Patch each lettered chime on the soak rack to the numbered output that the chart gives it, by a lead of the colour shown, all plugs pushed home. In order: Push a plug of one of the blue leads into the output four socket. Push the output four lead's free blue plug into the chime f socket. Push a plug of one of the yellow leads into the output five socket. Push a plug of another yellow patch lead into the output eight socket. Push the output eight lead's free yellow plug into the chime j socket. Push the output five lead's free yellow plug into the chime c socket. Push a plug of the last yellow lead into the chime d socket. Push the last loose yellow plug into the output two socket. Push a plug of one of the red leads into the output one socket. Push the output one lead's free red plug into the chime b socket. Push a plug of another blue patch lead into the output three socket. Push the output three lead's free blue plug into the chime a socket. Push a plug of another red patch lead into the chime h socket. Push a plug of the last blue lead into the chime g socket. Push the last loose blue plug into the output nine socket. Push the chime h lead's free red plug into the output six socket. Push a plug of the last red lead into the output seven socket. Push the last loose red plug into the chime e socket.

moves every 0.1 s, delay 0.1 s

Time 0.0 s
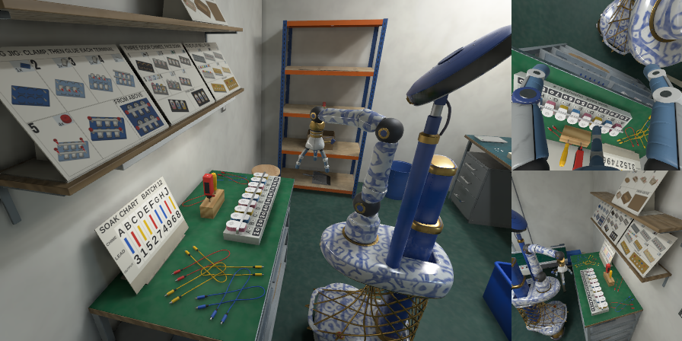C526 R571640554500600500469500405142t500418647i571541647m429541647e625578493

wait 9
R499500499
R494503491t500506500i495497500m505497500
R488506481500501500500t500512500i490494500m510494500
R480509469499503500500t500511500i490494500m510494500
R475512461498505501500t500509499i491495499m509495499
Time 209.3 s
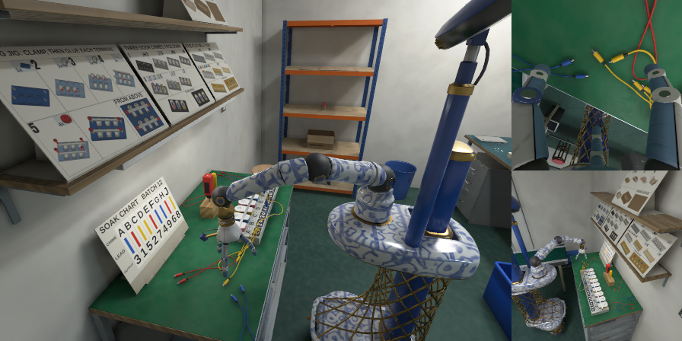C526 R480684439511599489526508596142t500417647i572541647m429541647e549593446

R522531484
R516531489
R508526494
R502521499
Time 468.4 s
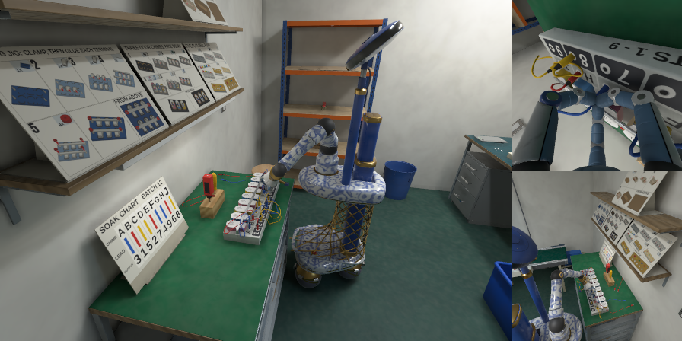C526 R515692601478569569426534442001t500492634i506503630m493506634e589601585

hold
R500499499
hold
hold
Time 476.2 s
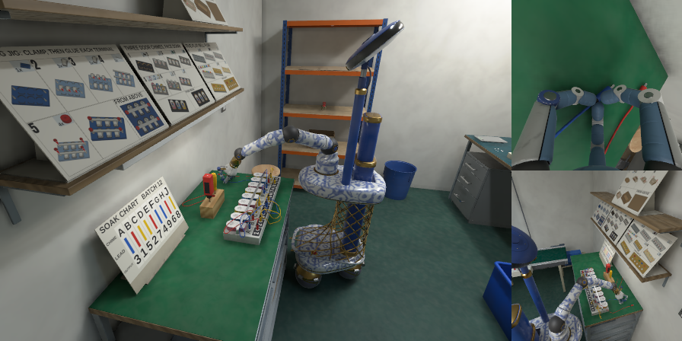C526 R448709643455586526507475596007t500491632i513507631m492506632e547619609

R499498501
R499493500
R499487500t500504498i497498499m505495496
R500481500m506495496
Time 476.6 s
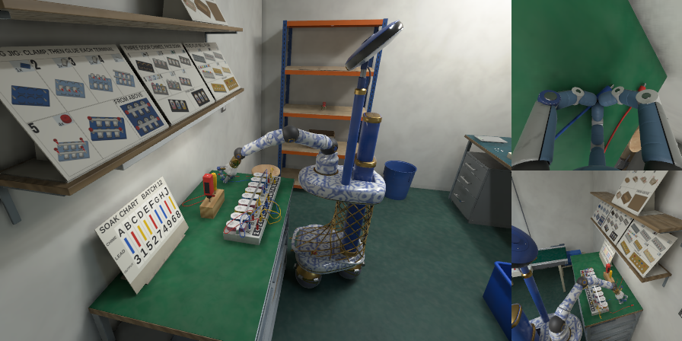C526 R447707643455586526507475596004t500491632i510506630m492506632e547618610

R500478500t500505498
R500476500t500505497i498499499
R500478500
R500485501
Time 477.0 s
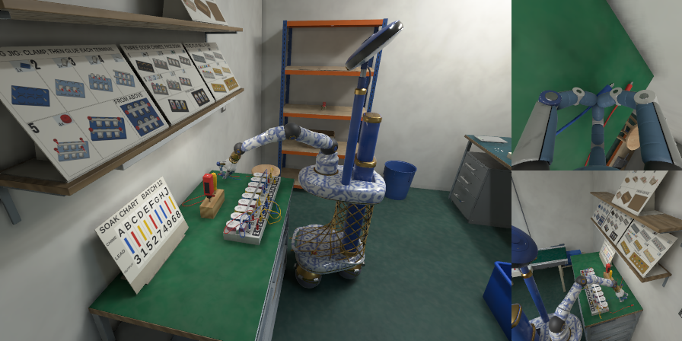C526 R447698643455586526507475597002t500492632i508505629m493507633e549613610

hold
hold
hold
hold
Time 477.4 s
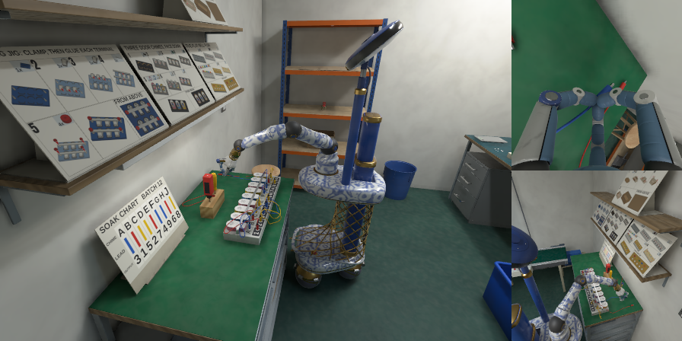C526 R447695643455586526507475596002t500492632i508504629m493507633e550612610

R502489499501499500500
R504477499502498499500
R509464498504495497500
R513458498508491495500
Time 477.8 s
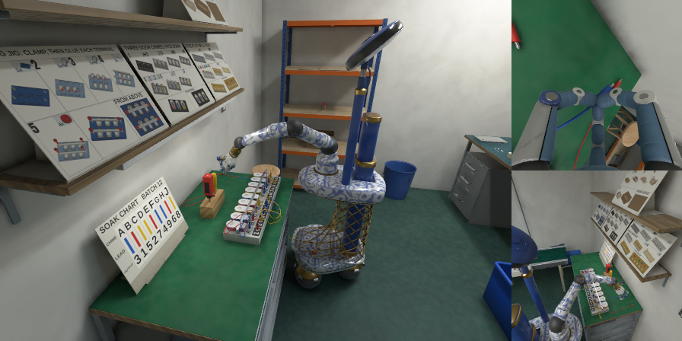C526 R449687642456586527503472596002t500492632i508504629m493507633e553608610

R516455497512486491500t500505497i498499500m506494495
R518459497513483488500t500506496i497498499m507493494
R519461497513481485500t500507496i497498498m508493493
R521463496511480483500i496498498m509492493
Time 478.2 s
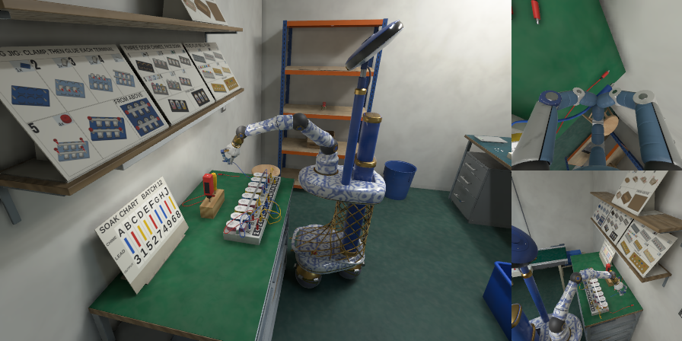C526 R456670641462587532476458587001t500492632i507504629m493507633e560599610

R524466496509479482500
R527469496507478482500e512483508
R531472496506477483500t500508495m509492492
R534476494505477483500
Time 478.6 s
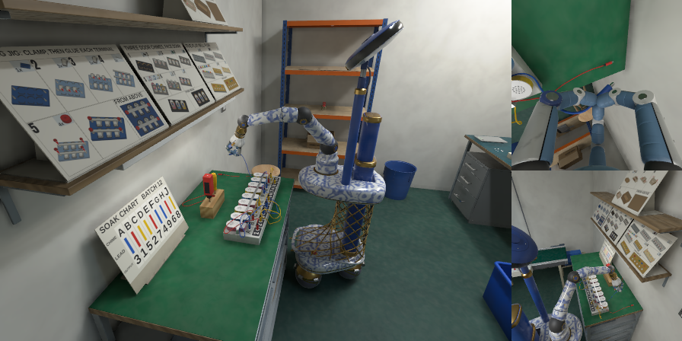C526 R468657639473591532441458569001t500492633i507504629m493507633e566591614

R537481494504477484500
R539484494504477485500
R542488493506476487500
R543492493508476488500
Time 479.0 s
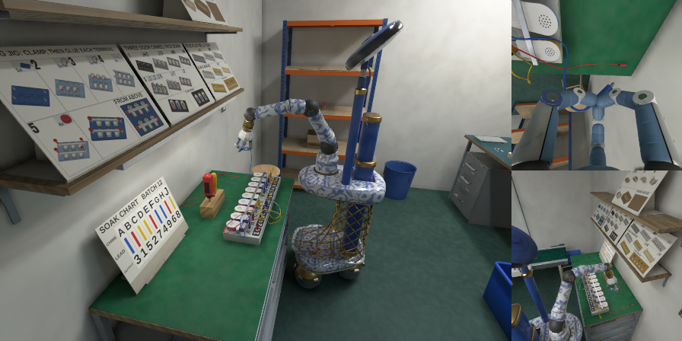C526 R484650637481593530415469542001t500492633i507504629m493507633e577582618

R543497492511476489500
R542500492514477490500
R541504492517478491500
R541507492519479491500
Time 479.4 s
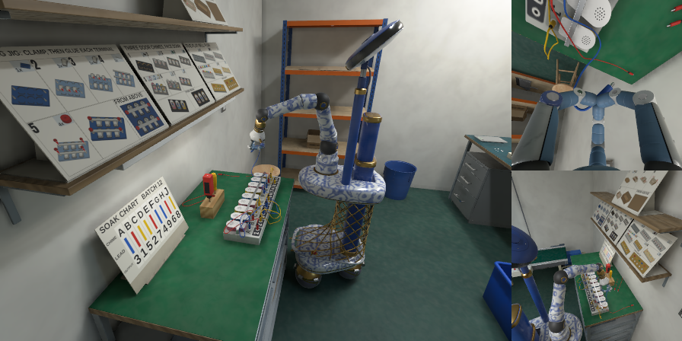C526 R501650634481589541403476507001t500493633i507504629m493507633e591575621

R539511492521480491500
R537513493522482490500e519499491
R535517493523483489500
R533521493524484487500
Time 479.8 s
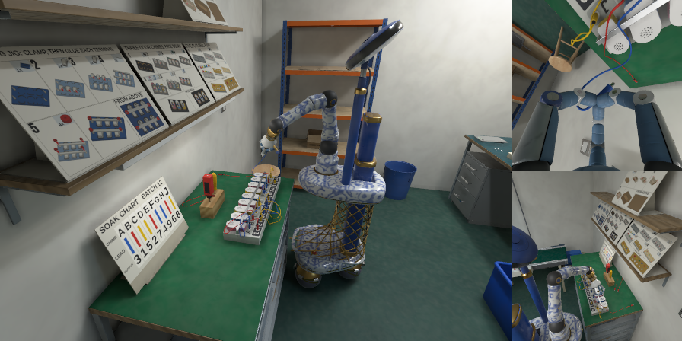C526 R516655632478576561403492475001t500493633i507504629m493507633e599573619

R530524494524485486500t500507496i497498498m508492493
R528528494523487484500t500507495i496497497m509492492
R526533495520488483500t500506496i498498499m507493494
R523538496516490484500
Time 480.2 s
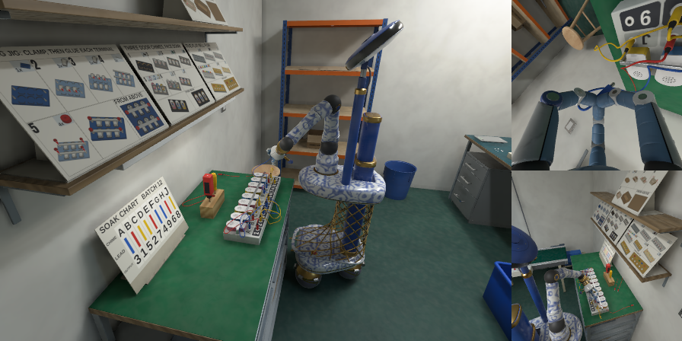C526 R528666630478558579412523458001t500493633i507504629m493507633e600579606

R520541497511493487500i497498498m508492493
R515541497506496491500t500507495i496497497m509492492
R509535499502498495500t500508495i495497497m510491492
R504525500e497514485
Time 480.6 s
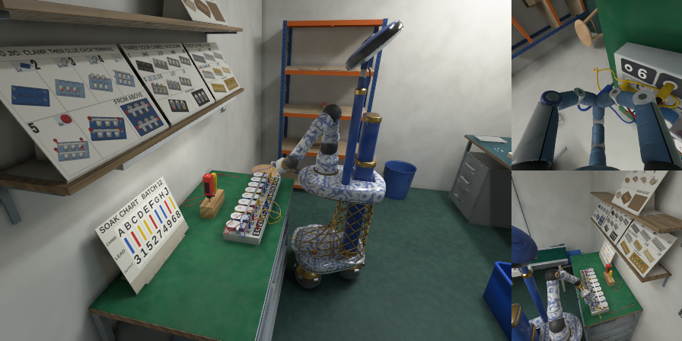C526 R534682629480551584420540456001t500493633i507504630m493507634e597588594

R502514500
R501506499t500508494m510491491
R500502500t500506496i497498499m508492494
hold
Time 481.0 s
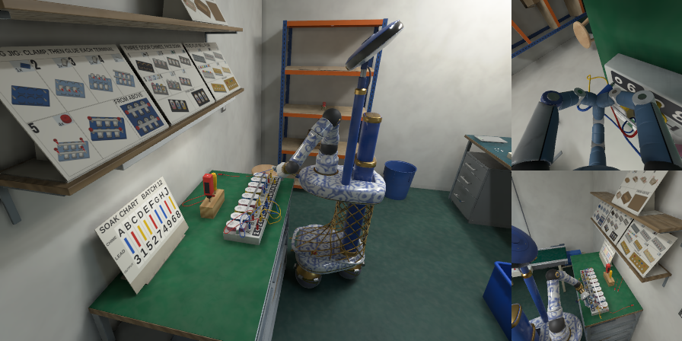C526 R535686629480552583420540456001t500493634i507504630m493507634e597591592

Ri497498498
Rt500507495m508492493
hold
hold
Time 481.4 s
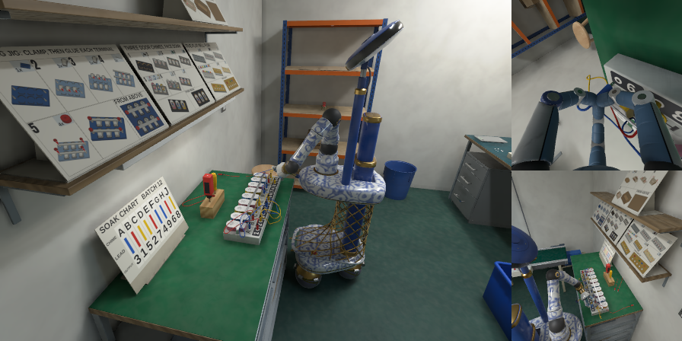C526 R535686629480552583420540455001t500492634i507504630m493507634e597591592

R498503502
R495506504
R494506504
R496505503
R497505503
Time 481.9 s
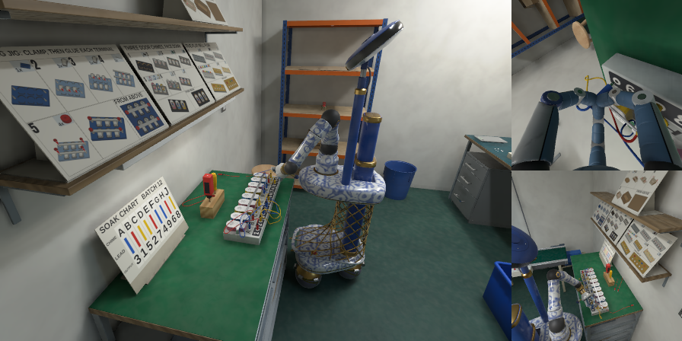C526 R533688630480552583420540456001t500492634i507504630m493507634e595593591

R497504503
R497503503
R498503503
R498502503
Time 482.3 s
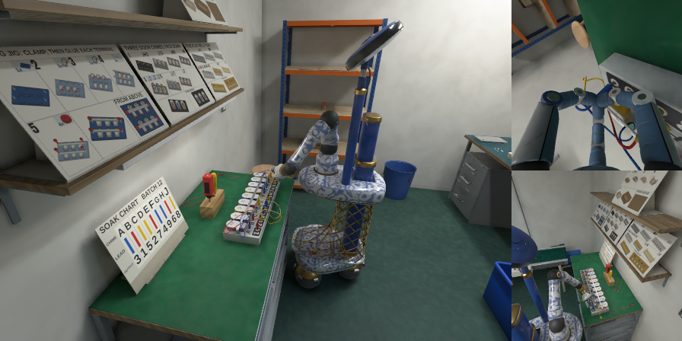C526 R532690631480552583420540456001t500492634i507504630m493507634e594594590

R498502502
R499502501498500500500t500508495i496498498m509492492
R501502499496500499500t500509494i495497497m510491491
R502502499493500498500i494497496m511491490
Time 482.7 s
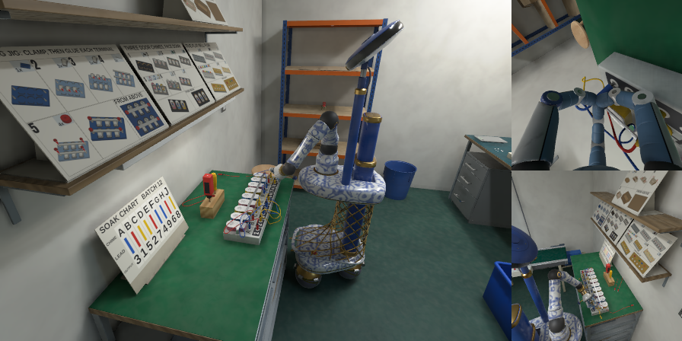C526 R531690632480553582420539455001t500492634i507504630m493507634e594593591

R501502498491500498500
R501502499489500497500
R501501499489500497500
R501501499492500498500
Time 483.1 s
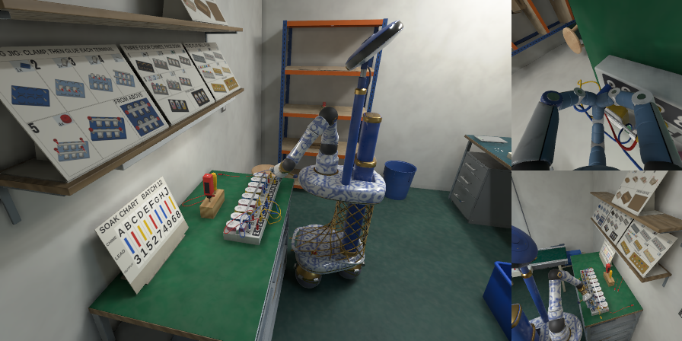C526 R532691631482564575421536450000t500492634i506504630m493507634e593587598

R500502499494500499500
hold
hold
hold
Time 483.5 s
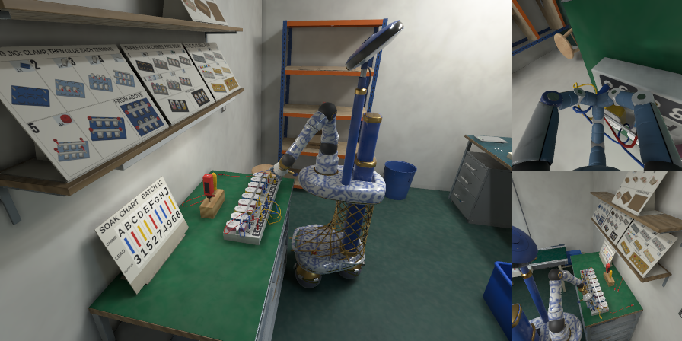C526 R532691630483569570422533448001t500492634i506504630m493507634e593585601

hold
hold
hold
hold
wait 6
